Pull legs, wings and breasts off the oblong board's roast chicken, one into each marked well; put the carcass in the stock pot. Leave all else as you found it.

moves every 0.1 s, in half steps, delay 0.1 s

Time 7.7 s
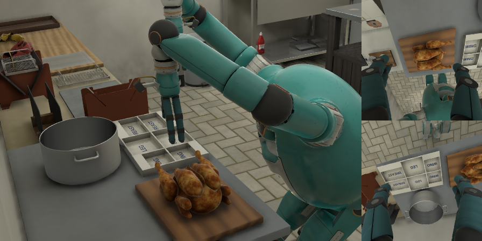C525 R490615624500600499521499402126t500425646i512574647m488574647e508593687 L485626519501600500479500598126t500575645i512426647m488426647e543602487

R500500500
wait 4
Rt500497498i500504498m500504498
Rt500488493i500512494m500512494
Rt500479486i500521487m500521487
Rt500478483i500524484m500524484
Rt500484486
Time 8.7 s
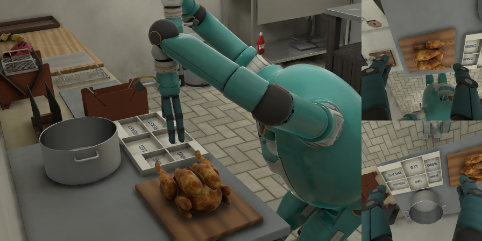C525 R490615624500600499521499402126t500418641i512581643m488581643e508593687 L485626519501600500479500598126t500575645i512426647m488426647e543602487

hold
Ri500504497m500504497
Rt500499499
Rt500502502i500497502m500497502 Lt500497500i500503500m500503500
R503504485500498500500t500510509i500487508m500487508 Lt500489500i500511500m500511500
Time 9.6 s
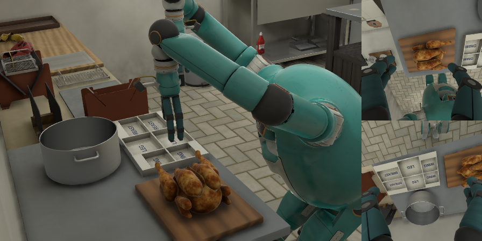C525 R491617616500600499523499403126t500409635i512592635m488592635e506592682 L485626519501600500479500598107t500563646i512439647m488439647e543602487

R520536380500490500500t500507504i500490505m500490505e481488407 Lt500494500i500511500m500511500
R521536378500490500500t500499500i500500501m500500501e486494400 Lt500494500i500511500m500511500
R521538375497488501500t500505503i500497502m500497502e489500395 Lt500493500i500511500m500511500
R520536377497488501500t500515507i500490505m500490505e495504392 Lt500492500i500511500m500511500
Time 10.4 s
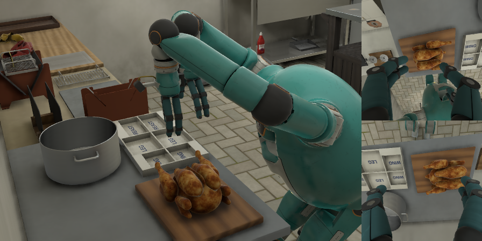C525 R501633563501600500538500408126t500416639i512585640m488585640e502592636 L485626519501600500479500598062t500545646i512466647m488466647e543602487

R519536389497490501500i500501499m500501499e532528395 Lt500489500i500506500m500506500
R514534412497492501500e531526415 Lt500488500i500504500m500504500
R510532440499494502500
R503524469 Lt500494498i500506498m500506498
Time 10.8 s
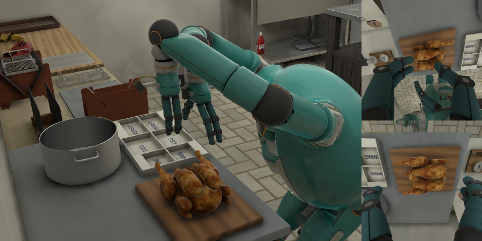C525 R505641540501600500545500411126t500412637i512586639m488586639e509598613 L485626519501600500479500598040t500532646i512476647m488476647e543602487

R499516490 Lt500497500i500501500m500501500
R498508499 Lt500493498i500504499m500504499
Lt500486496i500509497m500509497
Lt500499500i500498500m500498500
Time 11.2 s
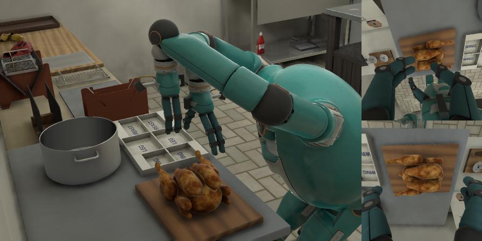C525 R506645536500600500546500411126t500412637i512587639m488587639e510600609 L485626519501600500479500598031t500526645i512479646m488479646e543602487

hold
R500500500 L501502498
R500514500 L506508490500492500500i500497501m500497501e514498490
R501534498 L515518476500482500500e530496479
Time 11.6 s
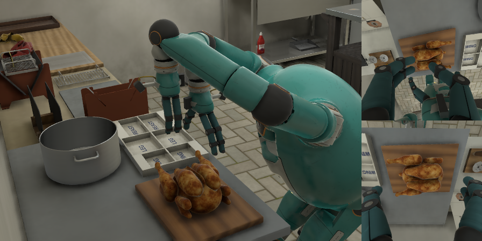C525 R506645536500600499546500411126t500412637i512587639m488587639e510600609 L485626519501600500479500598028t500523645i512478646m488478646e543602486

R500558496 L529536452500466500500e548508459
R503576492 L542552432500452500500e562526445
R502578494 L547560419502444501500e572534439
R500570496 L552564415502440501500
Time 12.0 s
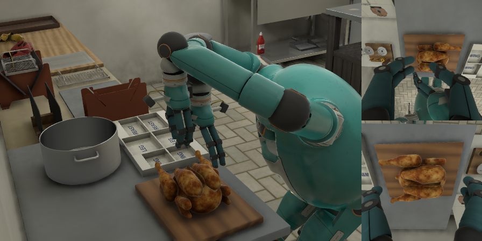C525 R506657535500600499546500411126t500412637i512587639m488587639e507605610 L491634510501600500456501590030t500524645i512477647m488477647e553604478

R501558498 L553564418500440500500
R500552500 L548564422501442498500
R499536502 L538556437501454498500
R500522500 L526546455500468500500
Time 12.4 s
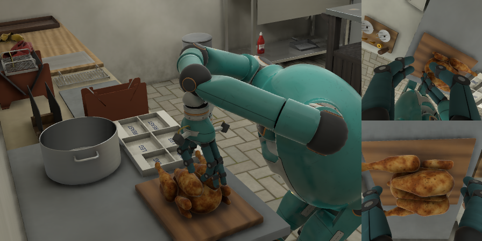C525 R506671534500600500546500411126t500412637i512587639m488587639e504611609 L503648492500600501421500561030t500524645i512477647m488477647e570612467

R499510502 L514532478500484500500
L505520492
L500510500
L500504500500500500500
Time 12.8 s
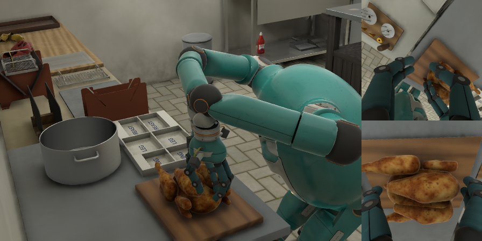C525 R506674534500600499546500411126t500412637i512587639m488587639e503612609 L507655485500600501413500549030t500524645i512477647m488477647e576616465

L500500500
hold
Rt500502502i500498502m500498502
Rt500510507i500490507m500490507
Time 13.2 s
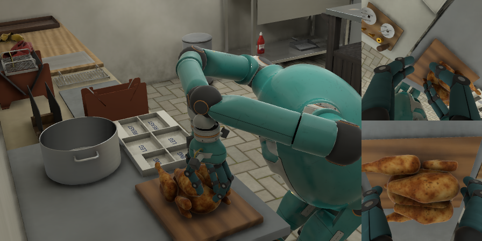C525 R506674534500600499546499411126t500412637i512587639m488587639e503612609 L507656485500600501413500549030t500524645i512477647m488477647e576616465

Rt500512507i500488507m500488507
Rt500513506i500486506m500486506
Rt500511503i500487503m500487503
Rt500505501i500497501m500499500
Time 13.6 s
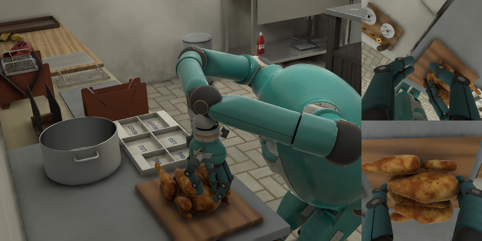C525 R506674534500600499546499411126t500424645i512574646m488575645e503612609 L507656485500600501413500549030t500524645i512477647m488477647e576616465

R500500500t500505502i500495503m500494503
Rt500519506i500485506m500483506
Rt500533507i500472507m500471507
R500500500503500499500
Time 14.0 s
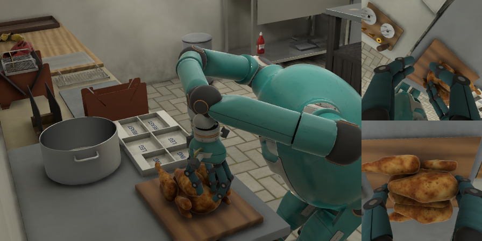C525 R506673534500600499546499411126t500426645i512572647m488573646e503612609 L507656486500600501413500549030t500524645i512477647m488477647e576616465

R500500500506500502500t500538506i500470504m500469505
R502500501509500504500
R501498503513500506500m500470504
R501496503513500506500i500472504
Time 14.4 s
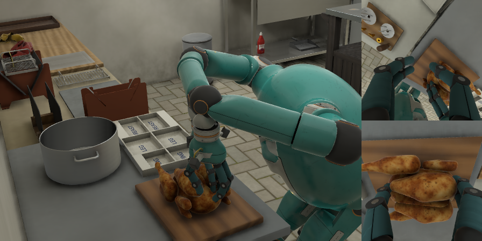C525 R506673534499600502546503411122t500430647i512569647m488570647e504612608 L506656486500600501413500549030t500524645i512477647m488477647e576616465

R501496503513500506500
R501494503513500506500
R500494504t500533504i500470504m500468505
R500492504508500505500
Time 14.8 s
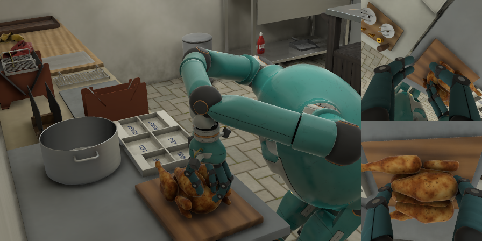C525 R506672535497600507546508411121t500432648i512570647m488570647e506612605 L507656485500600501413500549030t500524645i512477647m488477647e576616465

R502496501
R500496500505500503500
R500494500
Re509492494
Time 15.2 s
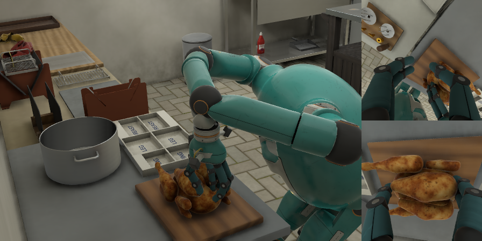C525 R506671535495599510545511412121t500431648i512569647m488570647e508612604 L507656485500600501413500549030t500524645i512477647m488477647e576616465

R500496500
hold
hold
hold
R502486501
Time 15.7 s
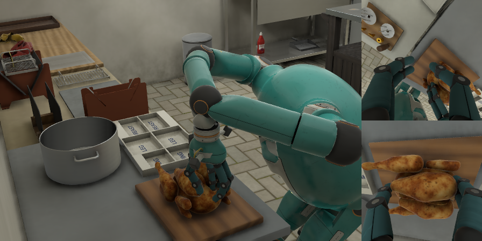C525 R506671535495599511546512412121t500431647i512569647m488569647e509610603 L507656485500600501413500549030t500524645i512477647m488477647e576616465

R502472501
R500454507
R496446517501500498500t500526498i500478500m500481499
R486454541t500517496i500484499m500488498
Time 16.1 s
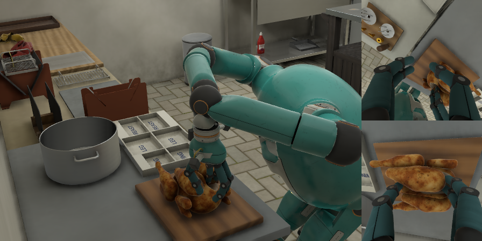C525 R506665536494599511546512412075t500456652i512549650m488546651e509608604 L506656485500600501413500549030t500524645i512477647m488477647e576616465

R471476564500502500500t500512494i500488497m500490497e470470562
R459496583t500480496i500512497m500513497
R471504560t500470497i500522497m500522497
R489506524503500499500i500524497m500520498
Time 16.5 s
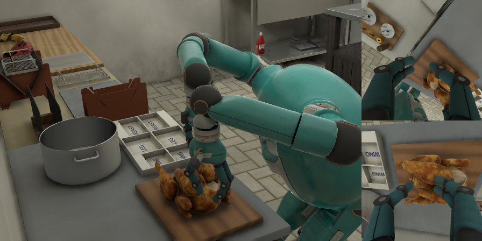C525 R500659548494599511545512411050t500469647i512537648m488536648e504602617 L507656485500600501413500549030t500524645i512477647m488477647e576616465

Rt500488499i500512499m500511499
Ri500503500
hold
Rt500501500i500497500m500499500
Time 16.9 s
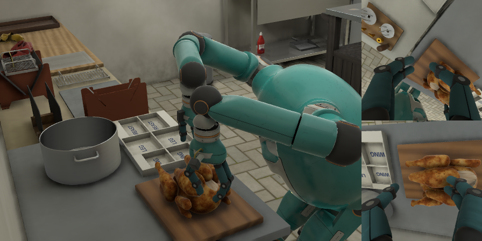C525 R499659551495599512545513412096t500444645i512558646m488555647e502603619 L507656485500600501413500549030t500524645i512477647m488477647e576616465

R502494497498500499500t500492500i500506500m500508500
R503488492494500498500t500484500i500514500m500516500
R506484487491500496500t500479497i500523496m500523496
R509484482485500493500t500478493i500524492m500523492
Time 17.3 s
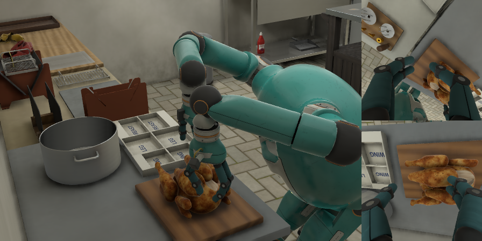C525 R499658550495599510545511411111t500435646i512563647m488564647e502602619 L507656485500600501413500549030t500524645i512477647m488477647e576616465

R509492479485500493500t500484492m500516492
R506502483489500495500t500490494m500509495
R504508491t500494497
R502510497497500498500t500498499i500501499
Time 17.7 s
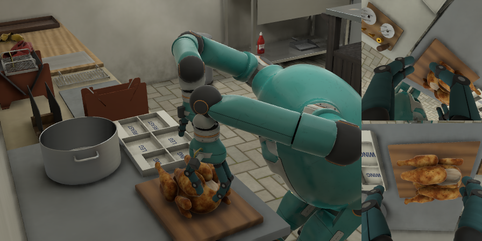C525 R501656546500600501545501411126t500414638i512586640m488586639e501603620 L507656486500600501413500549030t500524645i512477647m488477647e576616465

hold
hold
R500500500
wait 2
R498514499
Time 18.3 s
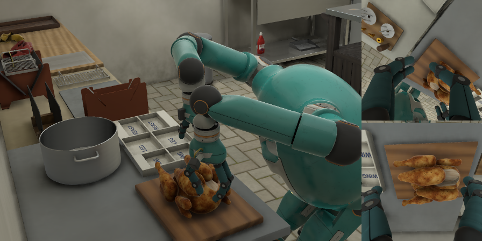C525 R501658546501600499545499411126t500412637i512587639m488587639e500604621 L507656485500600501413500549030t500524645i512477647m488477647e576616465

R498530499
R500546500502500501500e493514500
R500554500e491518499
R500552500e490520501
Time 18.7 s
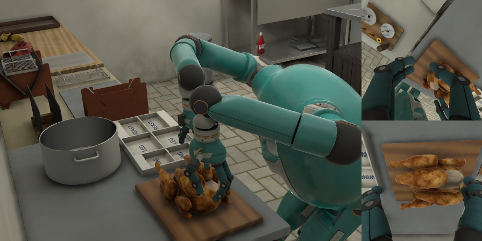C525 R501663546500600499545499411126t500412637i512587639m488587639e499606621 L506656485500600501413500549030t500524645i512477647m488477647e576616465

R500542500e492516502
R499528502
R500516500
hold
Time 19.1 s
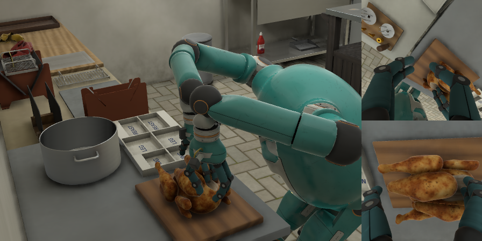C525 R501673546500600500545500411126t500412637i512587639m488587639e497610620 L506656485500600501413500549030t500524645i512477647m488477647e576616465

hold
hold
Rt500510506i500491506m500491506
Rt500513508i500488508m500488508
Rt500512507i500487507m500487507
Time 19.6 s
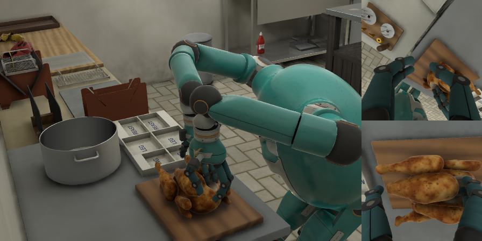C525 R501674546500600500545500411126t500416640i512583642m488583642e497610620 L507656485500600501413500549030t500524645i512477647m488477647e576616465

Rt500510503i500486503m500486503
Rt500500499i500486501m500486501
Rt500499499i500499501m500498501
Rt500511505i500496503m500496503
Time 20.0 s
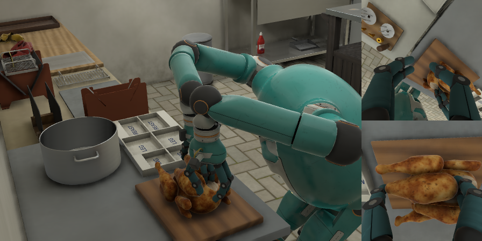C525 R501674545500600500545500411126t500422643i512571646m488571646e497610620 L507656485500600501413500549030t500524645i512477647m488477647e576616465

Rt500523508i500491505m500491505
Rt500524507i500485505m500484505
Rt500523506i500481504m500481504
Rt500524506i500478504m500478504
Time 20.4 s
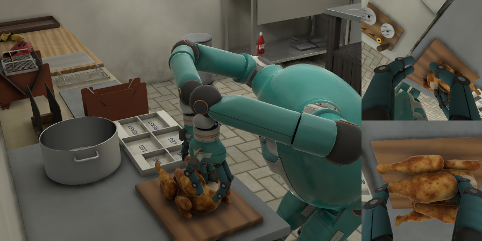C525 R501673546500600499545499411126t500427646i512572647m488572647e497610620 L507656486500600501413500549030t500524645i512477647m488477647e576616465

Ri500480504
Rt500524506m500481504
R499494502
R500482500
R499462502
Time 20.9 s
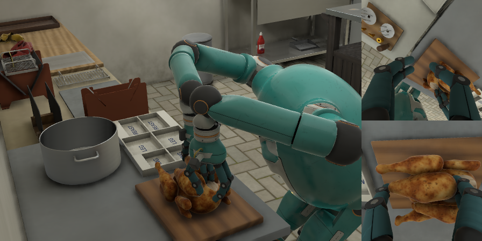C525 R501673545500600499545499411124t500428646i512569647m488569647e497610620 L507656485500600501413500549030t500524645i512477647m488477647e576616465

R498442506
R491438521
R480454542502500501500e497474541
R465476570e485480564
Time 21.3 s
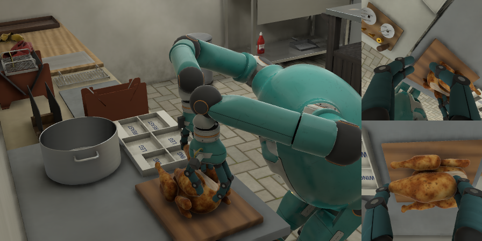C525 R500663548500600500545500411124t500428646i512569647m488569647e498606623 L507656485500600501413500549030t500524645i512477647m488477647e576616465

R454498594504502500500e476492585
R447510609504504500500e473502597
R447514611504502500500e478508600
R449512610504502500500e487508598
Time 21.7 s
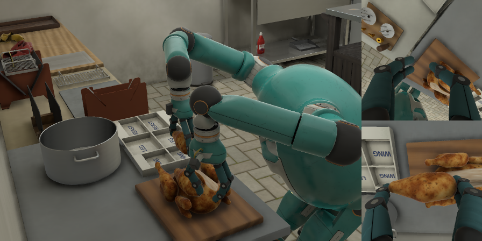C525 R492661563499600502544502410124t500428646i512569647m488569647e493604640 L507656485500600501413500549030t500524645i512477647m488477647e576616465

R447514611506502502500e493510596
R449512610505502503500e500510593
R447514611506502502500e504514590
R447514609504502500500e509516586
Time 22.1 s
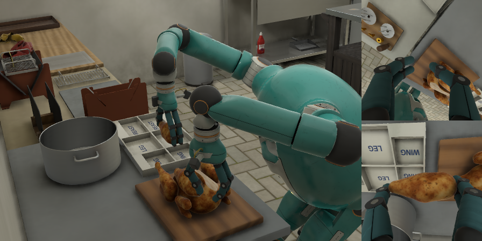C525 R480663588498600504543505410124t500428646i512569647m488569647e491606662 L507656485500600501413500549030t500524645i512477647m488477647e576616465

R447514609504502500500e514516582
R449514610506502502500e517518577
R449514610505502503500e520518572
R449514610503502502500e523518567
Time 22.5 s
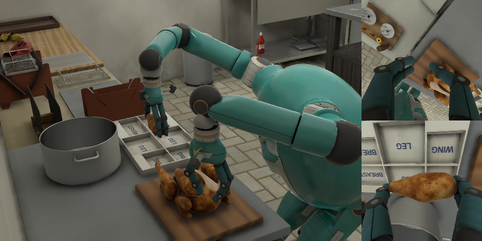C525 R466667615497600508541509409124t500428646i512569647m488569647e494610680 L506656486500600501413500549030t500524645i512477647m488477647e576616465

R449512610504502500500e525518561
R447512609506502502500e523518553
R447512609505502503500e524516548
R449514605503502502500e523512541
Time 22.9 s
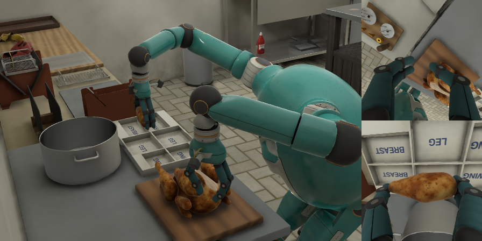C525 R454670639496599511540512409124t500428646i512569647m488569647e499614694 L507656486500600501413500549030t500524645i512477647m488477647e576616465

R451516602503502502500
R460518584503502502500
R472520558503502502500
R484518532
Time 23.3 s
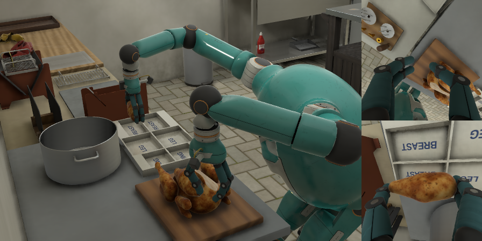C525 R444674660495599513539514409124t500428646i512569647m488569647e503617702 L507656486500600501413500549030t500524645i512477647m488477647e576616465

R495514511
R499508502
hold
R501500498
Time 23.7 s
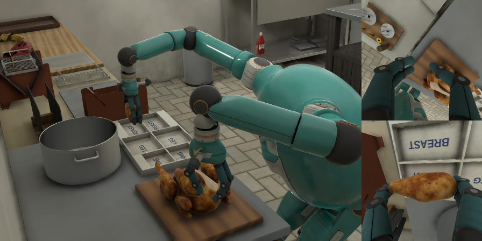C525 R441677665494599514538515409124t500428646i512569647m488569647e503619703 L507656485500600501413500549030t500524645i512477647m488477647e576616465

hold
hold
R497510498
R495524497
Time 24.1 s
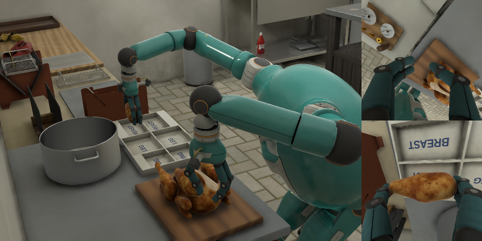C525 R441678665494599514538516409124t500428646i512569647m488569647e503619703 L507656486500600501413500549030t500524645i512477647m488477647e576616465

R494538494
R496546495
R497542498500498500500
R500534500
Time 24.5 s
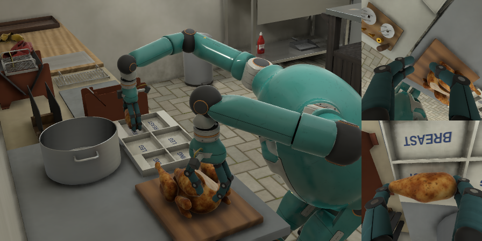C525 R440686664494599514538516409124t500428646i512569647m488569647e502622703 L506656485500600501413500549030t500524645i512477647m488477647e576616465

R500522500
R500512500e499496497
hold
hold
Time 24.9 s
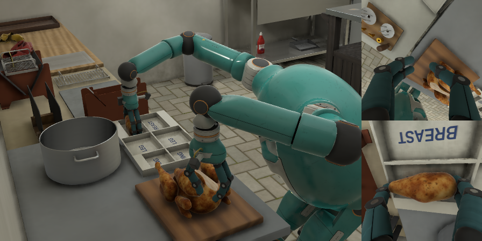C525 R440691664494599515539516409124t500428646i512569647m488569647e501623702 L506656486500600501413500549030t500524645i512477647m488477647e576616465

hold
R501502503t500517504i500486503m500486503
R500502504t500505502i500495501m500495501
R498500506t500499500i500501500m500501500
Rt500498500i500502501m500502501
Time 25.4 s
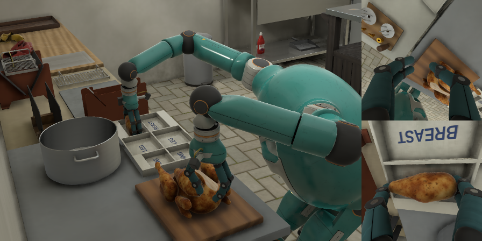C525 R440691664494599514539515409125t500428646i512570647m488570647e501623702 L507656485500600501413500549030t500524645i512477647m488477647e576616465

R499500502t500498499i500502500m500502500
Rt500497498i500503499m500503499
Rt500495497i500507496m500507496
Ri500507496m500508496
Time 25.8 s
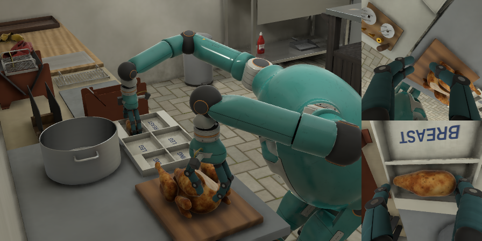C525 R440691665494599514539515409126t500424645i512574647m488573647e501623703 L507656485500600501413500549030t500524645i512477647m488477647e576616465

Rt500497499i500504498m500505498
Rt500498499
hold
R500494500m500499500
R500482500
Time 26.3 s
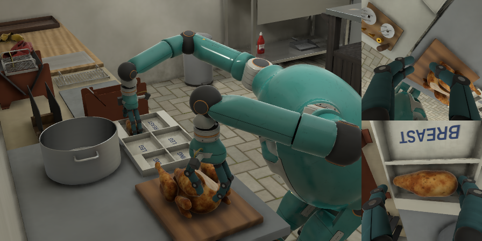C525 R440691665494599514539516409126t500420643i512580643m488580644e501623702 L507656485500600501413500549030t500524645i512477647m488477647e576616465

R501464498
R502444494
R509436479
R519442455497500501500
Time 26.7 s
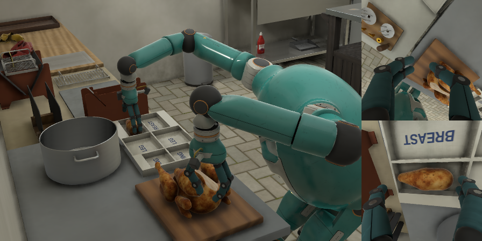C525 R440684664494599514539516409126t500419642i512580644m488579644e502621702 L507656486500600501413500549030t500524645i512477647m488477647e576616465

R531454430496500502500
R540468409495500504500e492476476
R545476393492498505500
R548478388492498505500
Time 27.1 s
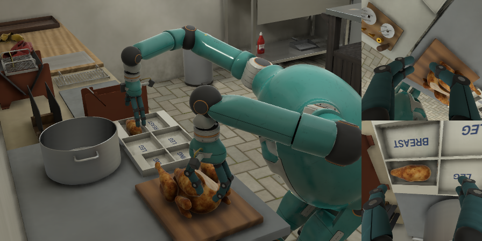C525 R446673650492599512539514409126t500419642i512580644m488579644e501616699 L507656486500600501413500549030t500524645i512477647m488477647e576616465

R550478389492500505500
R550478389492500505500e480476447
R548478388492498505500e480474439
R547478390492498505500e480476435
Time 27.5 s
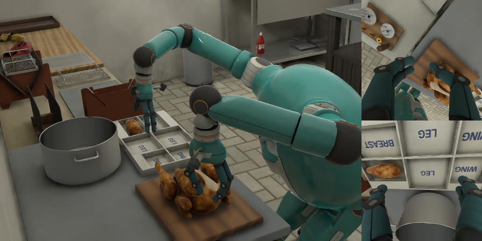C525 R458668625488599506539511408126t500419642i512580644m488579644e497612689 L506656486500600501413500549030t500524645i512477647m488477647e576616465

R548480388492498505500e482478429
R548478388492500505500e485478424
R550478389492500505500e488478419
R548476388492498505500e493478415
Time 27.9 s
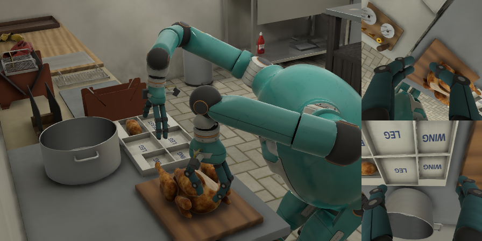C525 R468664601484599501539507408126t500419642i512580644m488579644e493607674 L507656486500600501413500549030t500524645i512477647m488477647e576616465

R548478388492498505500e498480411
R549480391492498505500e503482410
R549478391492498505500e512480408
R549480391492500505500e517484407
